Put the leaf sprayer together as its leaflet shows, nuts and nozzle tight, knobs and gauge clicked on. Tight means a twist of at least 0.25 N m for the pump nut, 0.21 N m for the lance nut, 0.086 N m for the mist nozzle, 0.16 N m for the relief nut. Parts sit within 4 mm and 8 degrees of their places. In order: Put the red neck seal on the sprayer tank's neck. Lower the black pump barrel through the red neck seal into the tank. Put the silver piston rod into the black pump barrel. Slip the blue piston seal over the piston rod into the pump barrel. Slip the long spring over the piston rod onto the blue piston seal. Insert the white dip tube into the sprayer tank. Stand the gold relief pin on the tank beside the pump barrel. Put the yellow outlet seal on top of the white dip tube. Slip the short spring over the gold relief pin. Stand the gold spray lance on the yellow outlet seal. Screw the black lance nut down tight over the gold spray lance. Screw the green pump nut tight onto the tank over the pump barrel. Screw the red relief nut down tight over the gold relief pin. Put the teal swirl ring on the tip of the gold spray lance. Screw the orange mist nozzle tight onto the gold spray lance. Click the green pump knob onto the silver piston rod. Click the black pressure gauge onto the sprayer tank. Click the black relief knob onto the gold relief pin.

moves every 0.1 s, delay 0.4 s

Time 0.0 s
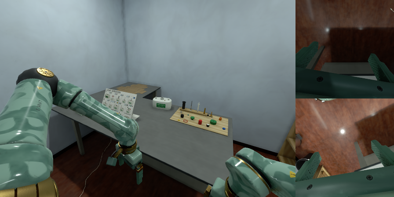C521 R555613298500600500428500569110e596536243 L483622347500600501429500570110e425523336 E544522

hold
L496498506501500500500
L491495515503501500500
L484491527505502501500
R499499499 L478488537507502502500
L474486542508502502500
L473485544509503502500
L473486545509503502500
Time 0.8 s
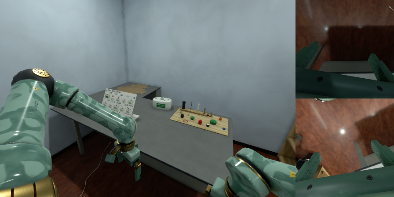C521 R555614299500600500428500569110e596536243 L479620354500600505430496571110e421524334 E544522

L472485546509502502500
L472485546509502502500
L472485546509502503500
L472485546509503503500
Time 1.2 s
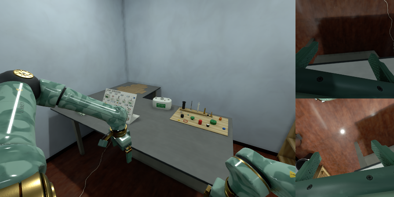C521 R555613298500600500428500569110e596536243 L467614373498598517433486573110e415524330 E544522

L473485546509503503500
L472484547509502503500
L472484546509502502500
L472483547510502502500
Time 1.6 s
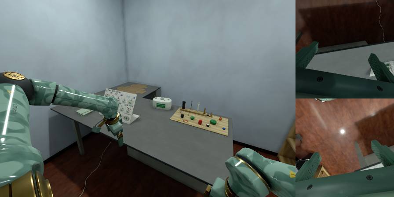C521 R555613298500600500428500569110e596536243 L453606395496595531437473573110e411525328 E544522

L472484546510502503500
L472484546509502503500
L471484546509502503500
L473484544509502503500
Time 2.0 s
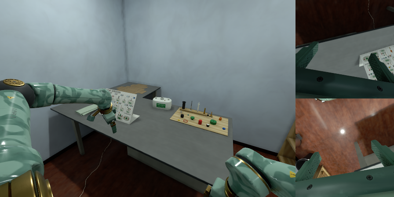C521 R555613298500600500428500569110e596536243 L443600413494591541440464571110e411531329 E544522

L476485540509501503500
L482488531507501502500
L487491522505501501500
L493494514504501501500
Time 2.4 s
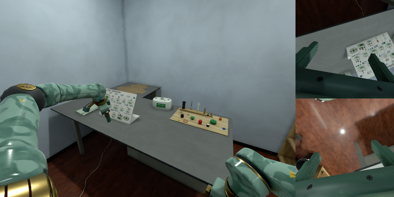C521 R555613298500600500428500569110e596536243 L430594432492585552444453568110e417533334 E544522

hold
hold
hold
L501500498
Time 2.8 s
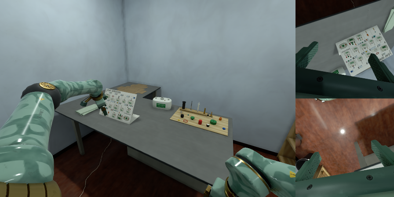C521 R555613298500600500428500569110e596536243 L424590442491581558446447565110e424534338 E544522

L507502490498499499500
L515505480496497498500
L524508469494496497500
L531511460492496496500
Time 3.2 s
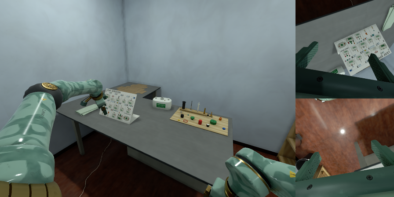C521 R555613298500600500428500569110e596536243 L425590442491580559446446565110e423534338 E544522

L535512455490495495500
L535513455490495495500
L535512454490495496500e497489495
L534512453490494496500e501486497
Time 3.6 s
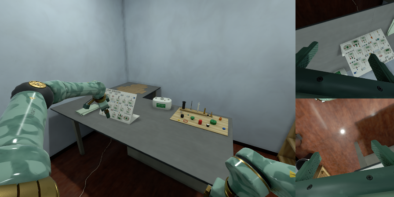C521 R555613298500600500428500569110e596536243 L434594430492585551440454566110e417532334 E544522

L534512454490494496500
L535513453489495496500
L535513453489494497500
L534512454489494497500
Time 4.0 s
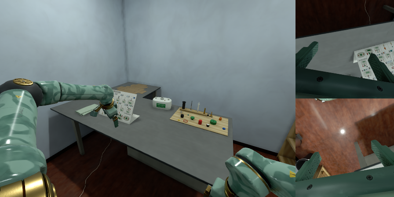C521 R555614298500600499428500569110e596536243 L450599411494592539432467566110e414528331 E544522

L535511453489494497500
L534511454490494497500
L535512454490494497500
L535512454489494497500
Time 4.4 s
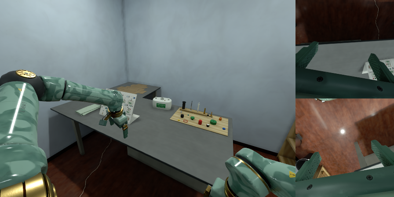C521 R555614298500600499428500569110e596536243 L465605391496597525425480564110e419523332 E544522

L532510458490495497500
L527509463491495498500
L521507472493496499500
L514504481496498499500
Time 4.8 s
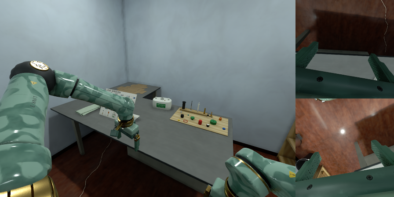C521 R555614298500600500428500569110e596536243 L480610372498599510419492558110e428518335 E544522

L508502490
L502500496499500499500
hold
hold
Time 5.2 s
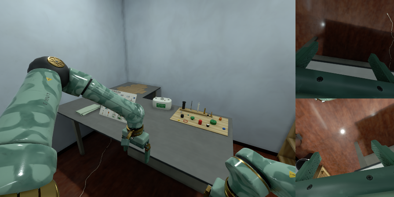C521 R555614298500600500428500569110e596536243 L489613360499600501416499554110e435515337 E544522

L500500500
B501499501
B502497502
B503495503
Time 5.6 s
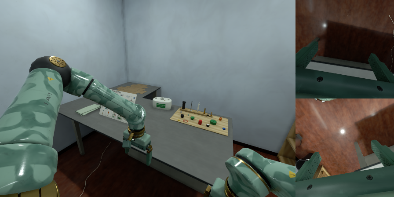C521 R555614298500600500428500569110e596536243 L490614359500600500416500554110e436516337 E544522

B505494505
B507492507
B508490508
B510488509
B511486511
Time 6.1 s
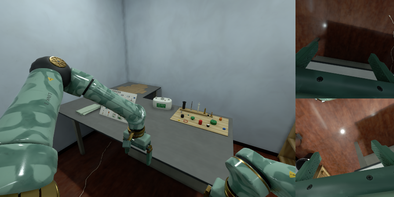C521 R555614298500600500428500569110e597536243 L490614359500600500416500554110e436516337 E544522

B513484513
B514482514
B515481515
B517479516
